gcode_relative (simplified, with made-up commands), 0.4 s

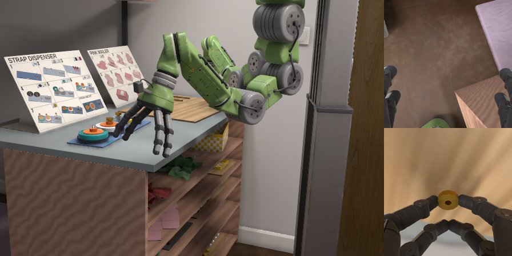R 343 -660 68, 2 -34 -94, 100 6 0, 21, tips 18 -18 146, 18 19 146, -18 6 145, -18 -5 146. L 425 541 133, 30 30 -91, 82 -57 8, 126, tips 18 74 147, 18 -74 147, -18 -74 147, -18 74 147. Base. Camera 182 1621 449, 10 -96 -24, -99 -11 3

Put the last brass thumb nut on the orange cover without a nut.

T1 G91 G1 X19.2 Y26.9 Z11.6 A0.1 B-0.1 C15.7 S6.3
T1 M100 (index) 0.0 -1.1 0.3
T1 M100 (middle) 0.0 -0.9 0.1
T1 M100 (ring) 0.0 0.9 0.1
